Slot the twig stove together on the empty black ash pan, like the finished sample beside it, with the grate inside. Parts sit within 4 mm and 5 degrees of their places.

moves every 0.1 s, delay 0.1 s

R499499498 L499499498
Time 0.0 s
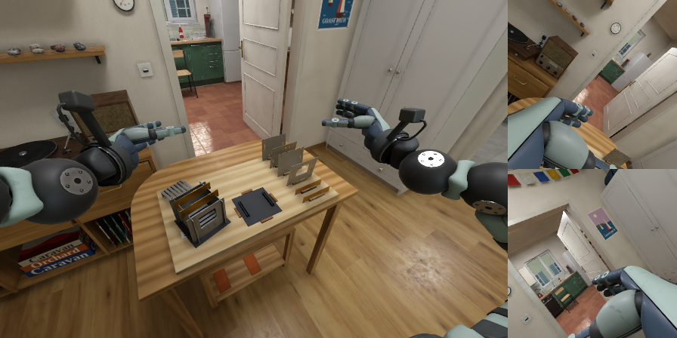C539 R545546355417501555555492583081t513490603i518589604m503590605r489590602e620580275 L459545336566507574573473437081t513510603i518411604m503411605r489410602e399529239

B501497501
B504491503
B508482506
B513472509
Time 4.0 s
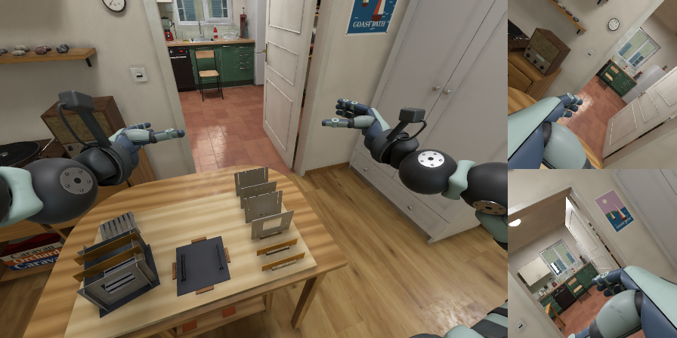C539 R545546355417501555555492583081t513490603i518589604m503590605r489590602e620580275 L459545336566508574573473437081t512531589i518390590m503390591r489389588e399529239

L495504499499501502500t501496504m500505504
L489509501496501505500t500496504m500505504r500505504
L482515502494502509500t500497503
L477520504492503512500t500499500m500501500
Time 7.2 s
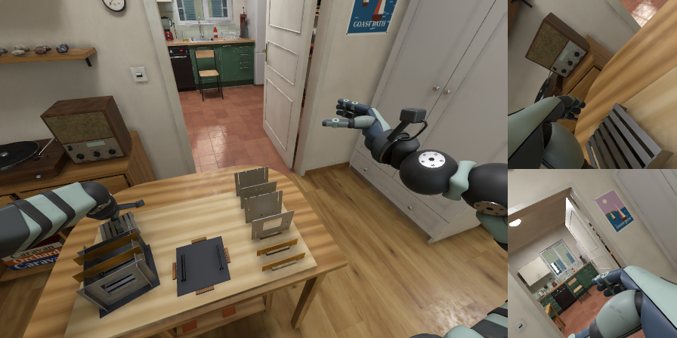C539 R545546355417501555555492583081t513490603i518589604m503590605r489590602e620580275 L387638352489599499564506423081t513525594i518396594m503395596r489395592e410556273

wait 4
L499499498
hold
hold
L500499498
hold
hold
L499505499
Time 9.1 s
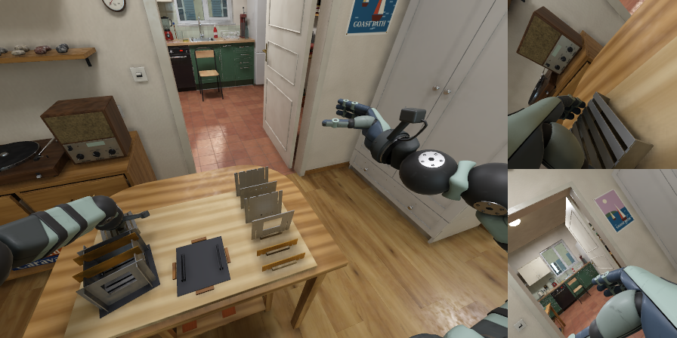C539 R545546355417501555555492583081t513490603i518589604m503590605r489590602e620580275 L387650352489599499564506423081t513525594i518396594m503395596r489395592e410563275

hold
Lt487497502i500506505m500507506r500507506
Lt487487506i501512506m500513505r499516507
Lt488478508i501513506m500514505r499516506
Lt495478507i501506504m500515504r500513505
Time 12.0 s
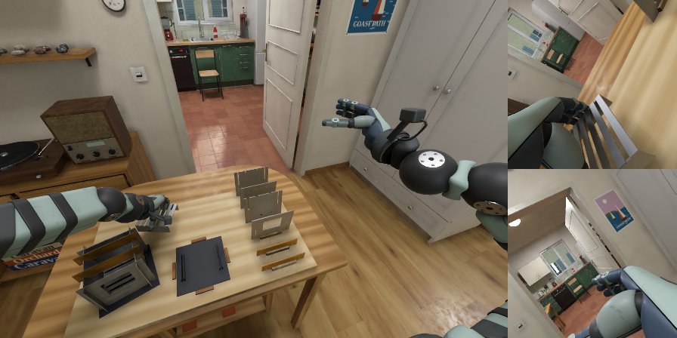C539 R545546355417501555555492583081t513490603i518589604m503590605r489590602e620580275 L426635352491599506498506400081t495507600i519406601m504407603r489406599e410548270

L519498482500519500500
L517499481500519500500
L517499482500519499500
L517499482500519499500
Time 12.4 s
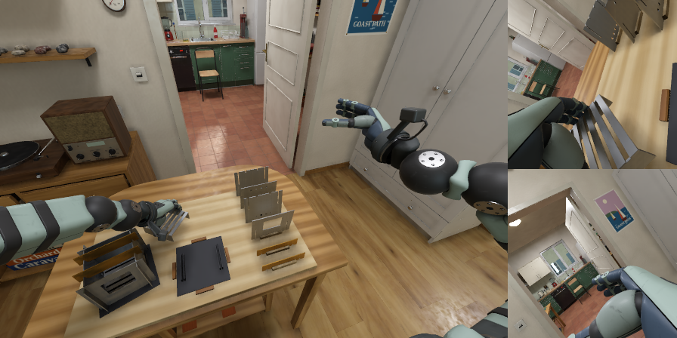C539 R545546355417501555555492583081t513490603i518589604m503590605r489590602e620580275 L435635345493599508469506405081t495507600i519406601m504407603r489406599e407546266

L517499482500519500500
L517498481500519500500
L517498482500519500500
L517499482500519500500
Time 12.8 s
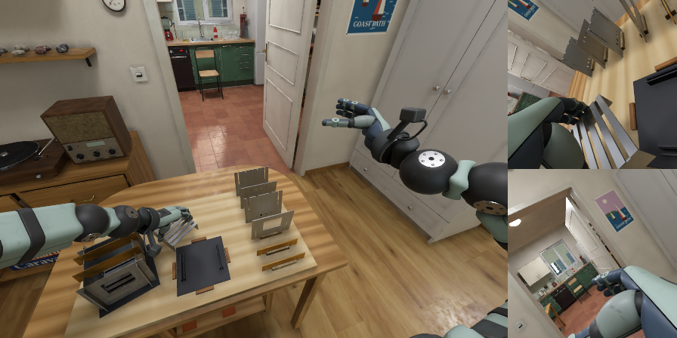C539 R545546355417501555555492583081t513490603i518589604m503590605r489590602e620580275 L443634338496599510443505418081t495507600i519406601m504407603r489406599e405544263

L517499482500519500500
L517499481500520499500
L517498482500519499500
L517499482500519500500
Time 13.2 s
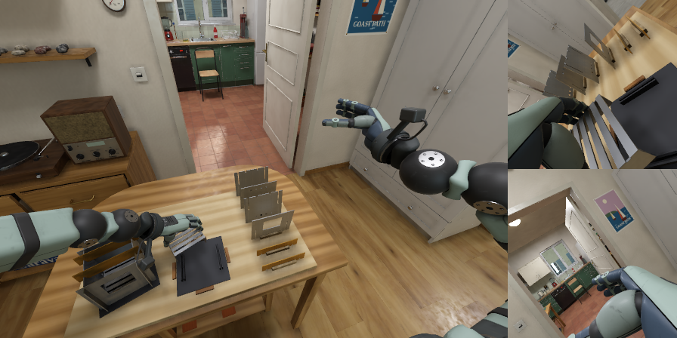C539 R545546355417501555555492583081t513490603i518589604m503590605r489590602e620580275 L450634331499599510422506437081t495507600i519406601m504407603r489406599e405544263

L518499482500519500500e501501502
L516499483500518500500
L515500484500517499500
L511507487500513500500
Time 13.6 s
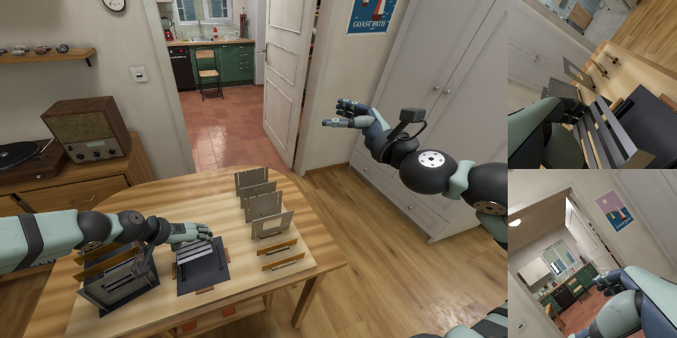C539 R545546355417501555555492583081t513490603i518589604m503590605r489590602e620580275 L458635324502599510408506461081t495507600i519406601m504407603r489406599e405544264

L508513490500509500500
L504515495
L501514498500502499500
L500508498
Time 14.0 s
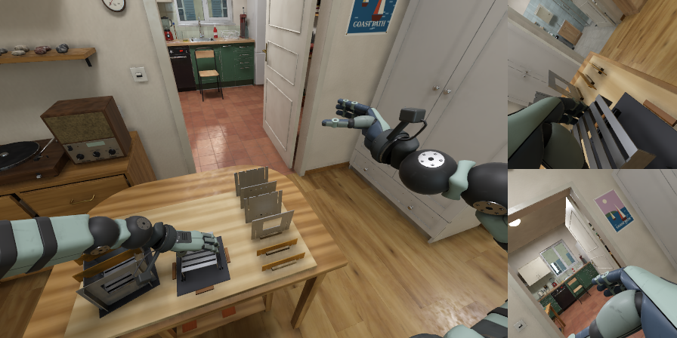C539 R545546355417501555555492583081t513490603i518589604m503590605r489590602e620580275 L460641322503599510405506469081t495507600i519406601m504407603r489406599e406547267

L499502498501500500500
hold
hold
L499501499499499499500
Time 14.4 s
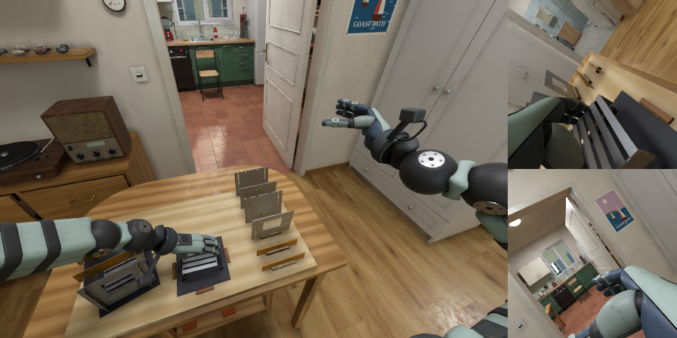C539 R545546355417501555555492583081t513490603i518589604m503590605r489590602e620580275 L460642322503599510405506469081t495507600i519406601m504407603r489406599e406548267

L499503499498498499500
L499505499498497498500
L499507498498496498500
L498509498
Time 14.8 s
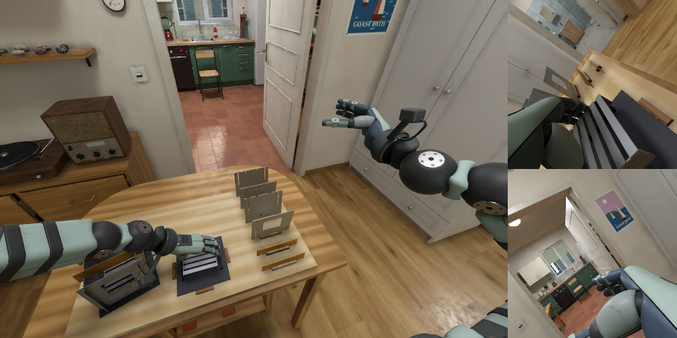C539 R545546355417501555555492583081t513490603i518589604m503590605r489590602e620580275 L460644322505600507407507465081t495507600i519406601m504407603r489406599e406550268

L499510498
L500510499
L499508499
L499505499
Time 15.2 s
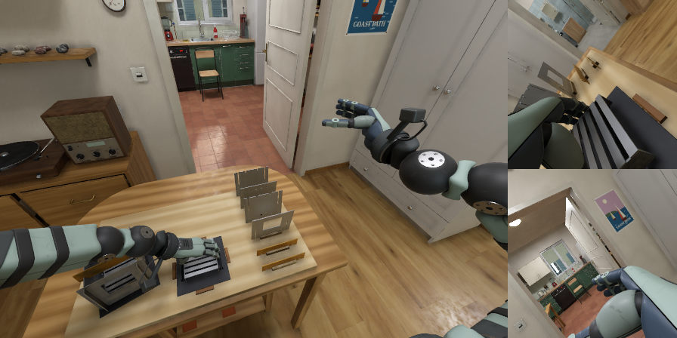C539 R545546355417501555555492583081t513490603i518589604m503590605r489590602e620580275 L460648322505600507407507464081t495507600i519406601m504407603r489406599e406553269

hold
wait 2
Lt500484502i499507502m500507501r500509502
L499500499t501500500i500500501m500500501r500500501
Lt500501500i500499500m500499500r500499500
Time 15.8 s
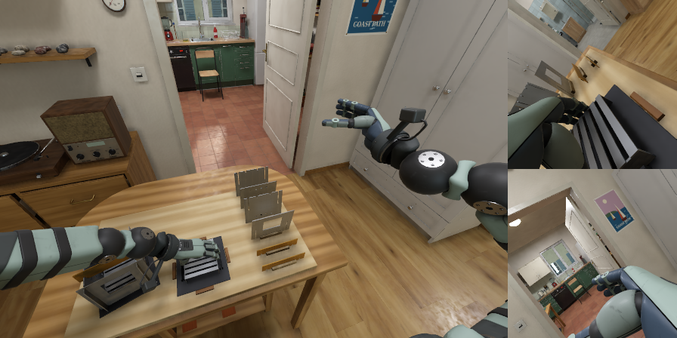C539 R545546355417501555555492583081t513490603i518589604m503590605r489590602e620580275 L460649322505600507407507464081t495508601i519406601m504406602r489406599e406554269

L500500498
Lt499500500i500501499m500500499r500500499
Li500500499m500499499r500499499
Lt501502500i500495496m500495496r500496496
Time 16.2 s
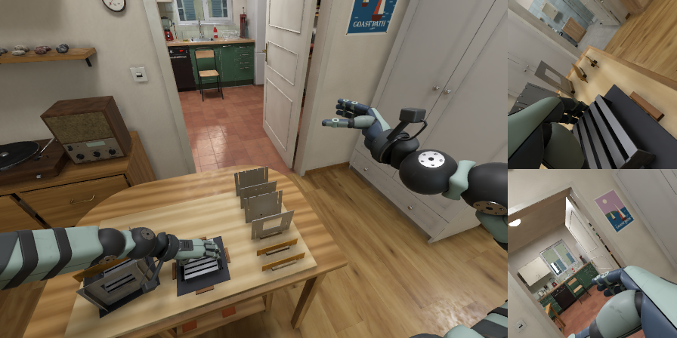C539 R545546355417501555555492583081t513490603i518589604m503590605r489590602e620580275 L460649322505600507407507464081t495511599i519404600m504405602r489404598e406554269

Lt510509498i500489492m500491493r500489492
Lt516514495i499487491m500490493r501489492
Lt513511496i499492495m500494496r500491495
Lt507504498i499498499r500497499
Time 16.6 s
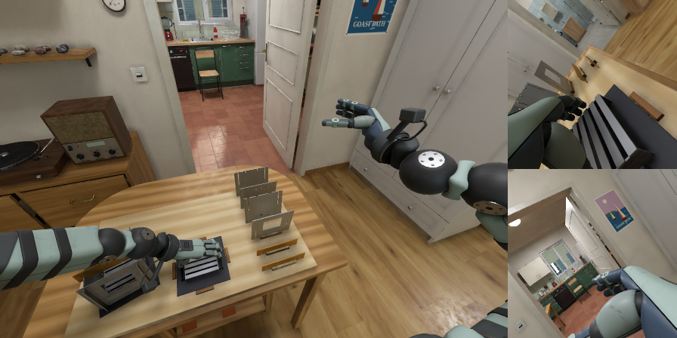C539 R545546355417501555555492583081t513490603i518589604m503590605r489590602e620580275 L460649322505600507407507464081t506521597i518393592m503396595r489394591e406554269

R498500499500500499500 Lt504500499i500502501m500501501r500500501
R495501500499499498500 Lt501499500i500503502m500502502r500502502
R491503502499498495500 Lt503499500i500503502m500503502r500503502
R486506504498497492500 Li500502502m500503502r500503502
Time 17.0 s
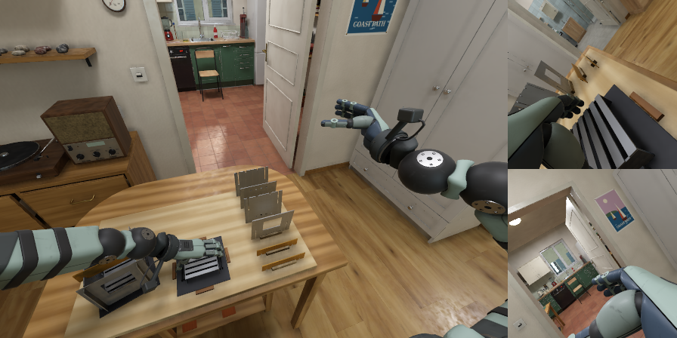C539 R543546355416503554554492584081t513490603i518589604m503590605r489590602e619578276 L460649322505600507407507464081t511523596i518394593m503396596r489393591e406554269

R482509506497496489500 Li500503502r500503502
R478512507496496487500 Li500503502m500501501r500503502
R474516508496495484500 Li500503503r500503502
R472519508495494482500 Li500502502
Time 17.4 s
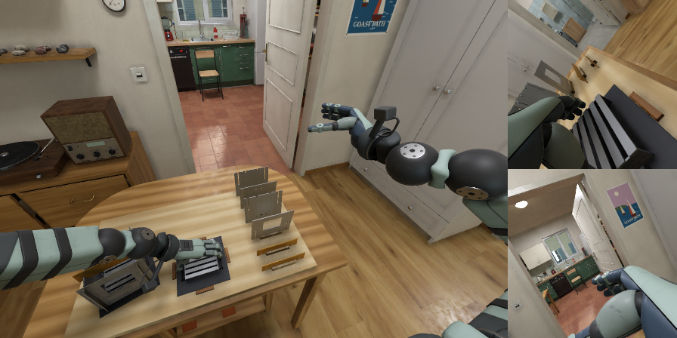C539 R535552359415520549547487587081t513490603i518589604m503590605r489590602e617569281 L460649322505600507407507464081t513522596i518397595m503398598r489397594e406554269

R471523509494493479500 Lr500501501
R471526509494492477500e481464518
R471530508495492476500e477463518
R472532507495492474500e471462519
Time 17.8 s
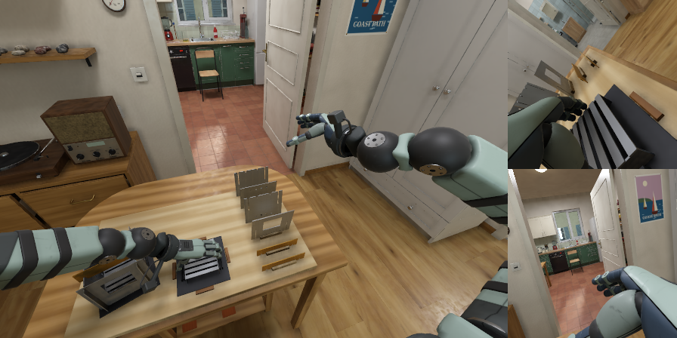C539 R523564363422550536532482593081t513490603i518589604m503590605r489590602e609554288 L460649322505600507407507464081t513522596i518399597m503398598r490398595e406554269

R474535506494492473500e466463519
R477536506495492471500e461464519 L499499499
R481535505495491471500e458467518
R484533504495491471500e455470516
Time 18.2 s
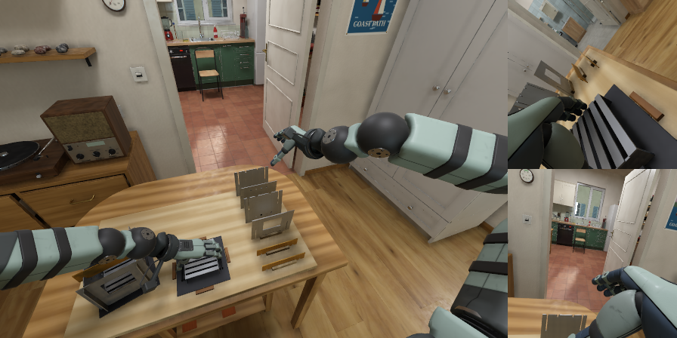C539 R513580365445581523512480597081t513490603i518589604m503590605r489590602e593539296 L460649322505600507407507464081t513522596i518399597m503398598r490398595e406553269

R488532504496492471500e451472514
R491530504497492472500e449476511
R493527503497492472500e448480509
R495523503498492473500e447484507
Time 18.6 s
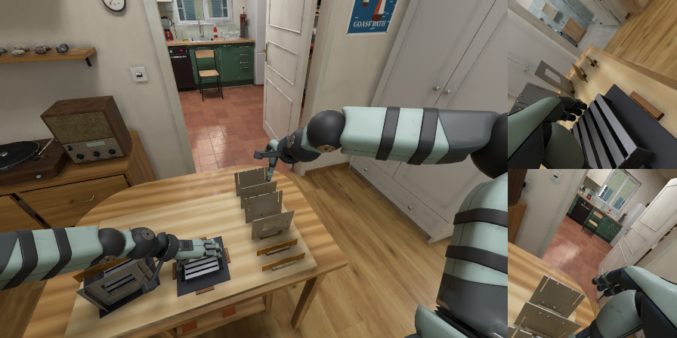C539 R510595367482597513491485599081t513490603i518589604m503590605r489590602e572528300 L460649322505600507407507464081t513522596i518399597m503398598r490398595e406553269

R496518503499493475500e448488504
R497515503499493476500e450492502
R497511503500494477500e452496501
R497507503500494480500e456499499
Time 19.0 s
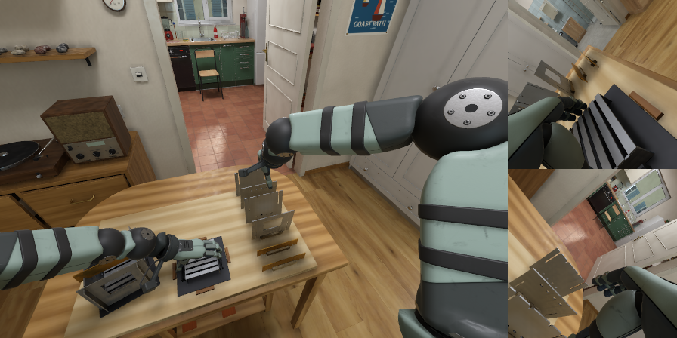C539 R509603369518598511476493597081t513490603i518589604m503590605r489590602e552524301 L460649322505600507407507464081t513522596i518399597m503398598r490398595e406553269

R496505502500494482500e460501498
R496503502501495484500e464502497
R497502501501496487500e469503497
R497501500501497489500
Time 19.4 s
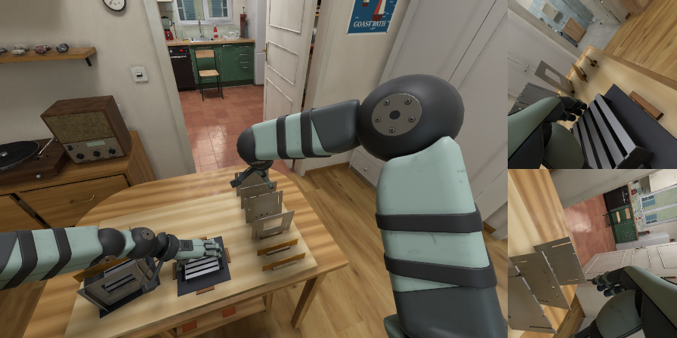C539 R508605370541590514468500595081t513490603i518589604m503590605r489590602e537524298 L460649322505600507407507464081t513522596i518399597m503398598r490398595e406553269

R497500500501497491500
R499500500500498494500
R500499500500499496500
hold
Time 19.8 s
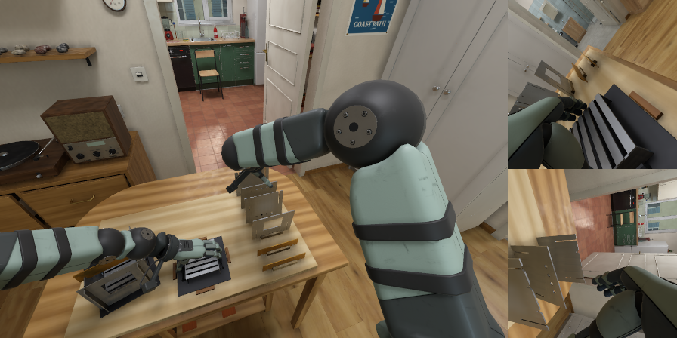C539 R508605371551584516464504593081t513490603i518589604m503590605r489590602e531525298 L460649322505600507407507464081t513522596i518399597m503398598r490398595e407553269

hold
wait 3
R501499498
hold
R501499498
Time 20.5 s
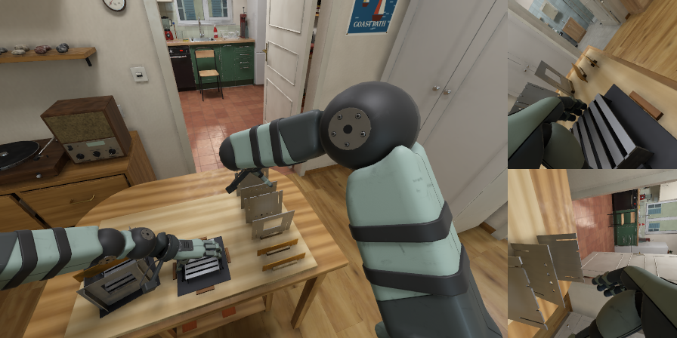C539 R508605371552584516464504593081t513490603i518589604m503590605r489590602e531525297 L460649322505600507407507464081t513522596i518399597m503398598r490398595e406553269

hold
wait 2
Rr500496501
Ri501500500m501500500r500476499
Ri502500500r501449481
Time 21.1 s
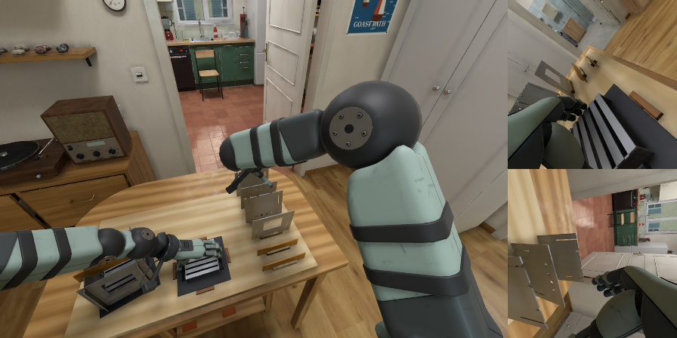C539 R508605371552584516464504593081t513490603i518589604m503590605r489583603e531525297 L460649322505600507407507464081t513522596i518399597m503398598r490398595e406553269

Rm502500500r502449459
Rr503470458
Rr502492471
hold
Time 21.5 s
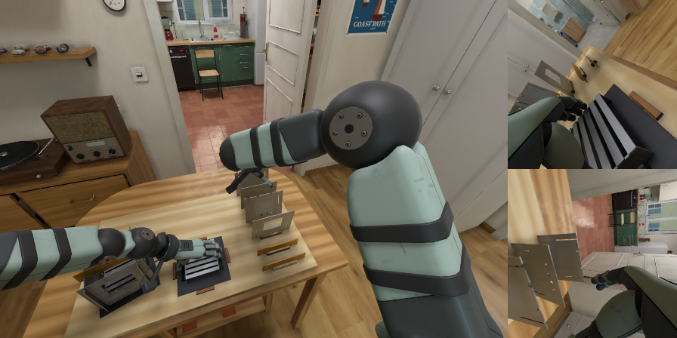C539 R508605371552584516464504593081t513490603i520589604m505590605r492534561e531525297 L460649322505600507407507464081t513522596i518399597m503398598r490398595e406553269

Rr500500495
R501501499t500503501i500495501m500497500 L501497499
R501506499t500506501i500491501m500494500 L501491499
R501514499t500509501i500489501m500491500 L501482499499500500500
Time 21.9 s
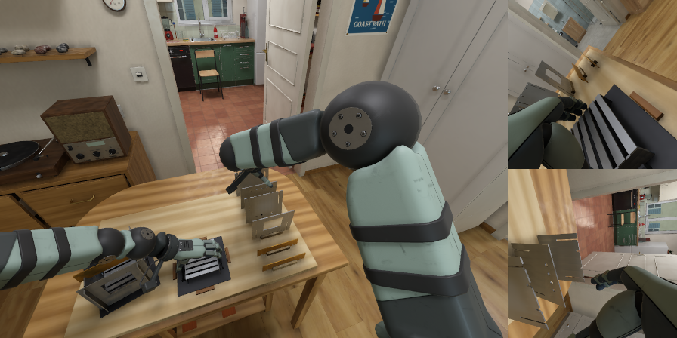C539 R508606371552584516464504593081t513492604i520584605m505587605r492534556e531525298 L460648322505600507407507464081t513522596i518399597m503398598r490398595e406552269

R501523499t500510501i500489500m500489500 L501471499
R501526499t500511500i500489500m500489500 L499461499
R500521499t500511500i500489500m500489500 L495456497501499499500
R500513498t500510500i500489500m500489500 L487455494501497498500e486480472
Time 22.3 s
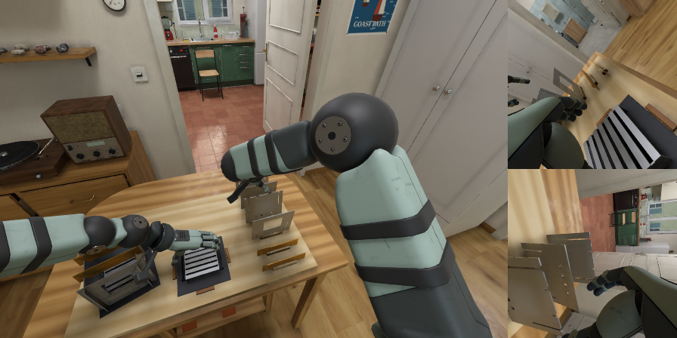C539 R508616370552584516464504593055t513505605i520570605m505574605r492534556e529530301 L459632321506600507407508464081t513522596i518399597m503398598r490398595e405543262

R500505498500500501500t500510500i500489500m500488500 L477459489501495496500
Rt500511500i500490500m500488500 L466464485502493495500
Rt500510500i500495500m500490500 L458473482503492494500
Rt500509500i500496500m500495500 L453479480503491493500
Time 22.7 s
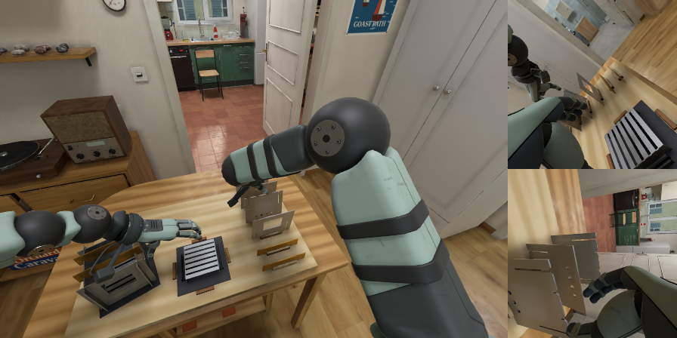C539 R508618371551584516464504593030t513516605i520559606m505560605r492534556e529530302 L446617316512599511412516455081t513522596i518399597m503398598r490398595e395538244

R501499499t500503500m500497500 L451483480503491493500
L450485480504491493500
Rt501509498i500495499m500494499r500500498 L451485479504491493500
Rt500502500i501500500m500499500r500499500 L451485479503490493500
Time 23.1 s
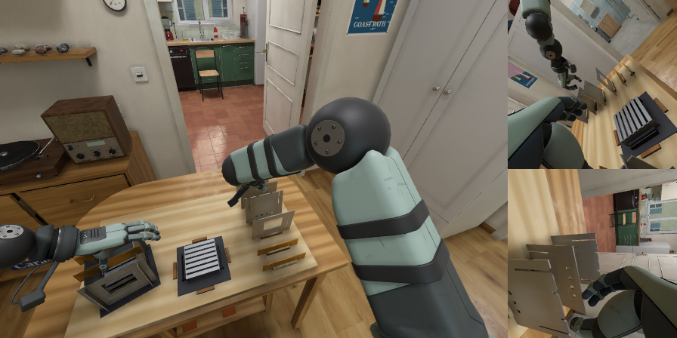C539 R508617371551584516464504593022t513521605i520556605m505556605r492534555e529530302 L425611307521596519421528445081t513522596i518399597m503398598r490398595e385544221

Ri500501500 L450485479503490494500e487525453
Rr500500501 L454486480503491494500
Ri500501500 L464488484502493495500e493529470
L470490488502494496500e492542480
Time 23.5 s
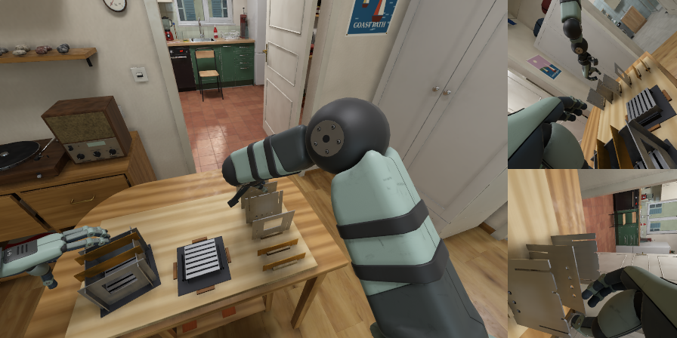C539 R508618371551584516464504593021t513522605i520557605m505556605r492534556e529531303 L406605300527592527432538437081t513522596i518399597m503398598r490398595e381556203

L476491490501495497500e492543486
L482493490501496498500e497531493
L489496493500498499500e498514497
L497498497500499500500e500503501
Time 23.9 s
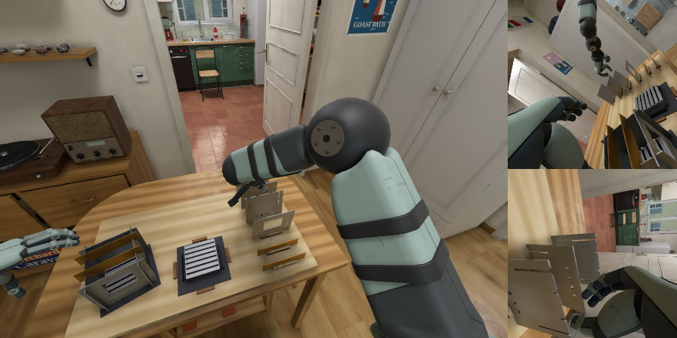C539 R508618371551584516464504593021t513522605i520557605m505556605r492534556e529530303 L398602296529591530438542434081t513522596i518399597m503398598r490398595e379570199

Le500498501
L502499499
hold
hold
hold
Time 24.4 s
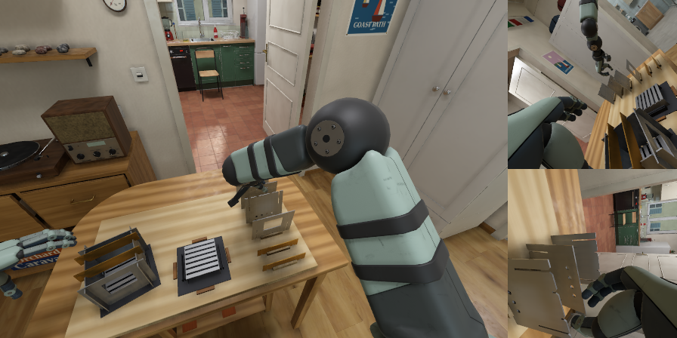C539 R508618371551584516464504593021t513522605i520557605m505556605r492534556e529531303 L397603296529591530438542434081t513522596i518399597m503398598r490398595e379571199

L502498499
L503498499
hold
hold
hold
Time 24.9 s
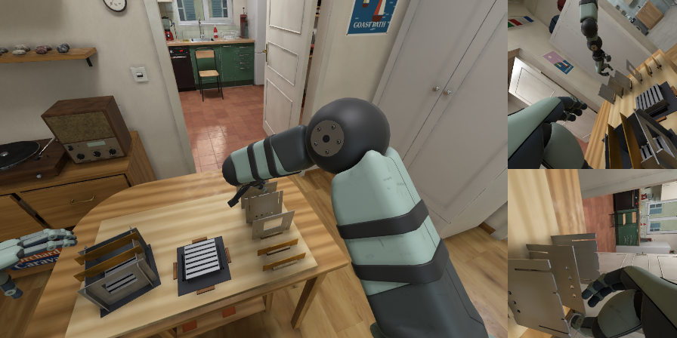C539 R508618371551584516464504593021t513522605i520557605m505556605r492534556e529531303 L398602296529591530438542434081t513522596i518399597m503398598r490398595e379571199

R502505498t500504500i500496500m500496500
R502511497t500506498i500498499m500498499
R502519496t501519494i499491498m500492497r500500498
R502524495t500501500i500498500m500498500r500500499
R502522496t501508498i499496499m500496499
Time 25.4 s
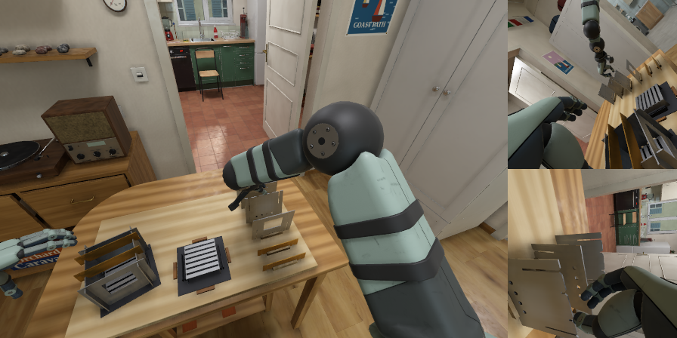C539 R508624370551584516464504593006t513533602i520551604m505551604r492534555e527534305 L398602296529591530438542434081t513522596i518399597m503398598r490398595e379571199

R502514498t499492503i500503501m500502502r500500501
R502507498i500501501
Rm500502501
hold
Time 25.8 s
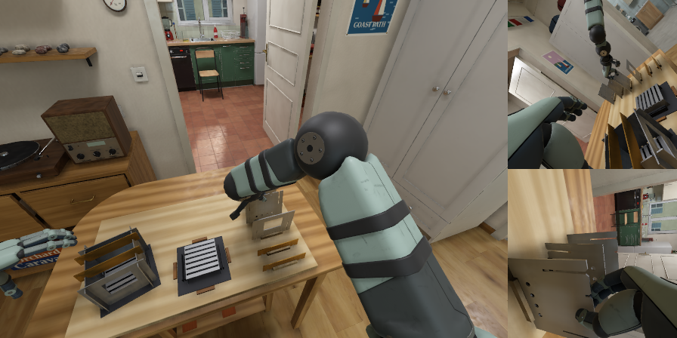C539 R508629369551584516464504593011t513528604i520552605m505552605r492534555e527536306 L398602296529591530438542434081t513522596i518399597m503398598r490398595e379571199

hold
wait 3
R502499500
hold
hold
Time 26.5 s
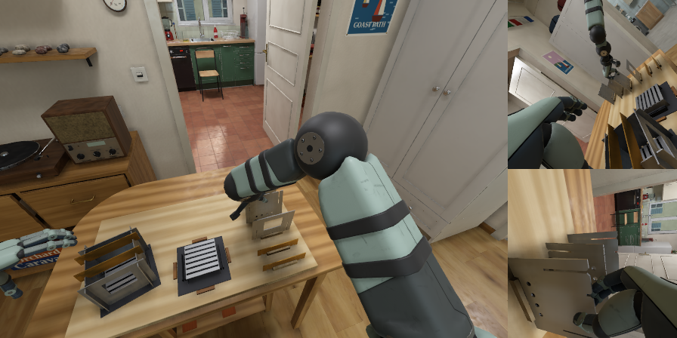C539 R509629369551584516464504593013t512527605i520552606m505552605r492534555e527536306 L398602296529591530438542434081t513522596i518399597m503398598r490398595e379571199

hold
Rt500505500i500496500m500497500
Rt500506500i500494500m500495500
Rt500506500i500494500m500495500
Rt500506500i500494500m500495500
Rt500506500i500494500m500495500
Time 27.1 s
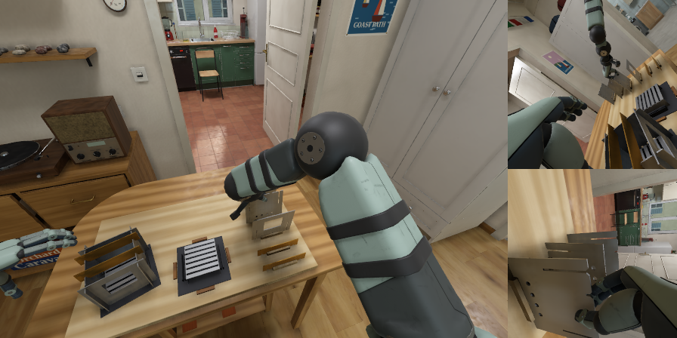C539 R509629369551584516464504593002t512532605i520547606m505548605r492534555e527536306 L398602296529591530438542434081t513522596i518399597m503398598r490398595e379571199

Rm500495500
Rt501509496i499494497m500497498
Rt503525487i497488494m499491494r500500498
Rt506537475i495482490m498486489
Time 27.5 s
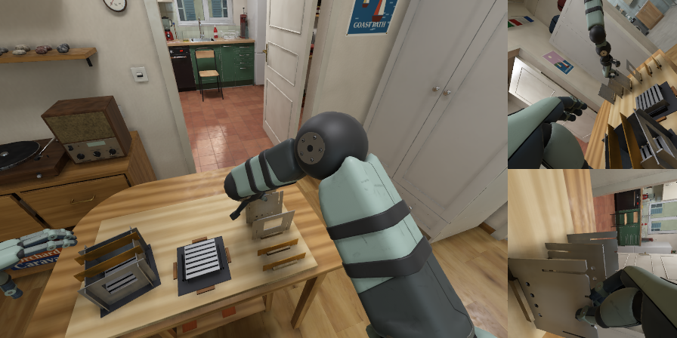C539 R509629369551584516464504593000t512533605i520543606m505544605r492534555e527536306 L398602296529591530438542434081t513522596i518399597m503398598r490398595e379571199

Rt507540473i494482489m498485490r500500497
Ri493480489m498484491
Rt506538475i493478488m498483490r500500498
Rr500500498
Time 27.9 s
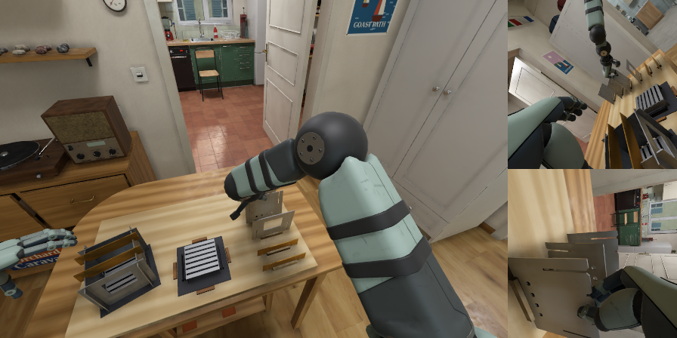C539 R509629369551584516464504593000t512536604i521544606m505544605r492534552e527536306 L398602296529591530438542434081t513522596i518399597m503398598r490398595e379571199

hold
R501496500r500500498
R501490500
R498480500t507538475r500501498
R494471498500499500500
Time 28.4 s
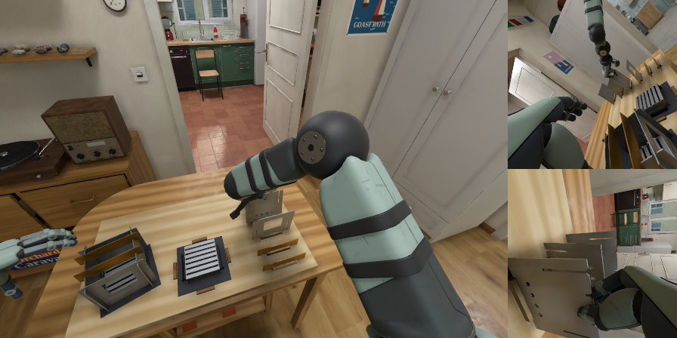C539 R508627369551584516464504593000t512536604i521543606m505544605r492534550e527534305 L398602296529591530438542434081t513522596i518399597m503398598r490398595e379571198

R485470494500496501500
R474478487501493501500r500501498
R464488481503490501500
R456494476504488502500
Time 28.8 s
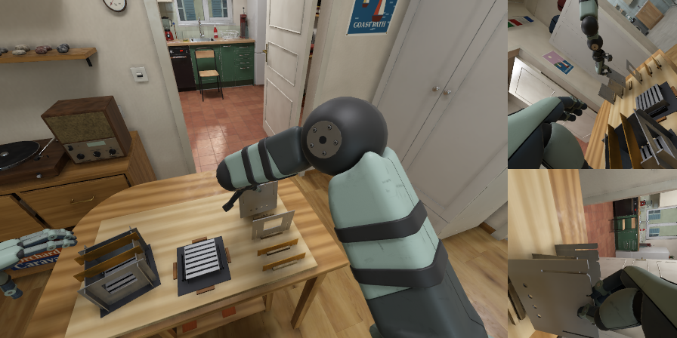C539 R499616366549585521457502590000t512536604i521543606m505544605r492535548e525529299 L398602296529591530438542434081t513522596i518399597m503398598r490398595e378571199

R453497474504486502500
R455498473504485502500
R462498473503483502500
R473498475501481501500
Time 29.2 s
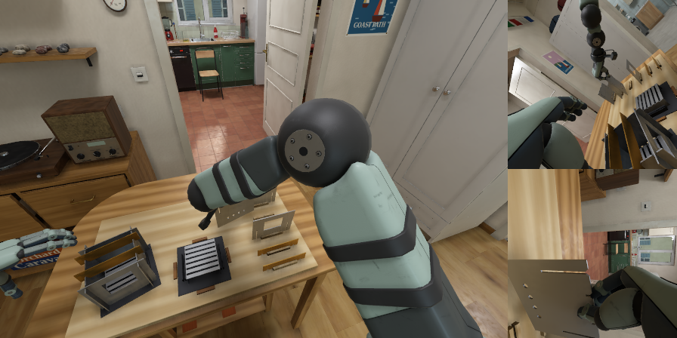C539 R479615355540584536439495579000t512536604i521543606m505544605r492536547e518527292 L398603296529591530438542434081t513522596i518399597m503398598r490398595e379571199

R481499478500481500500
R485499480499481500500
R486499480499480500500
R485499480500480500500e512497503
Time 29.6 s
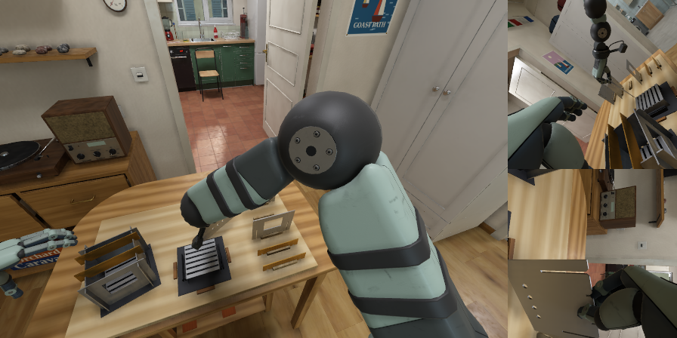C539 R470615346529584546419496559000t512536604i521543606m505544605r492536547e521524291 L398602296529591530438542434081t513522596i518399597m503398598r490398595e379571199

R485499479500481499500
R486499479499481499500
R486498480499481500500
R486499480500480500500
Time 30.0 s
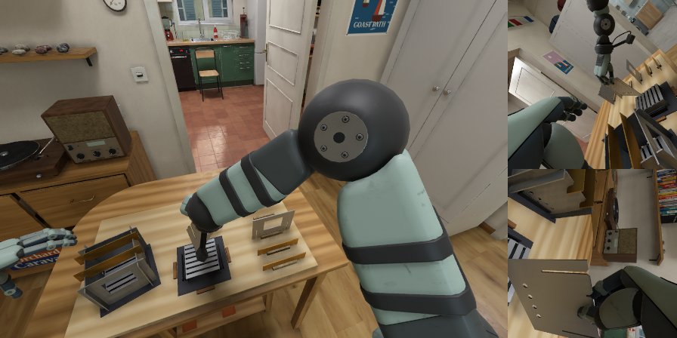C539 R463615338515584552406497533000t512536604i521543606m505544605r492536547e526522292 L398602296529591530438542434081t513522596i518399597m503398598r490398595e379570199

R487499481500481500500
R486499480500481499500
R486499480499480499500
R485499480499480500500
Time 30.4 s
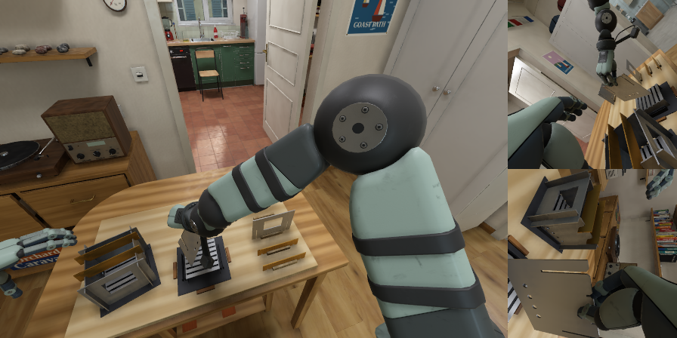C539 R456615330501584554400498505000t512536604i521543606m505544605r492536547e529522294 L398602296529591530438542434081t513522596i518399597m503398598r490398595e379570199

R486499481500481500500
R486499481500481500500i493478487r500501500
R488499483500483500500
R491500487500486500500
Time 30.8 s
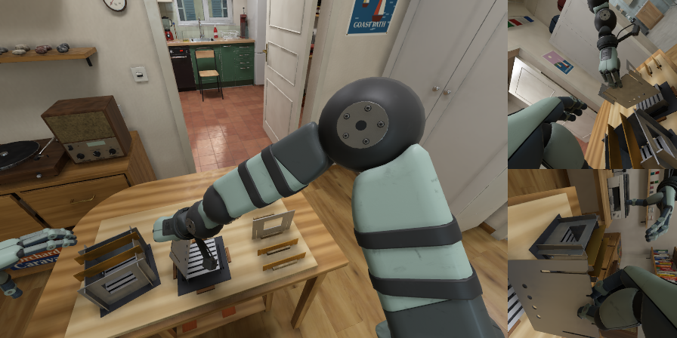C539 R449614322486584552403498476000t512535604i520543606m505544605r492536547e530524297 L398602296529591530438542434081t513522596i518399597m503398598r490398595e379570199

R494503491500491500500
R498507495500495500500
R500507497
hold
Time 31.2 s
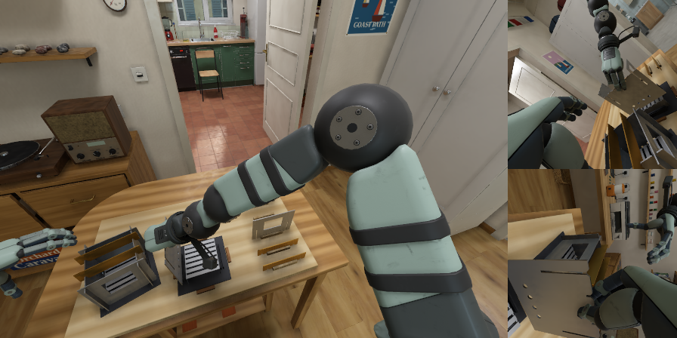C539 R446617318480584550406498465000t512535604i520543606m505544605r492537547e529526299 L398602296529591530438542434081t513522596i518399597m503398598r490398595e379571199

R501500499
hold
hold
R502501500500501501500
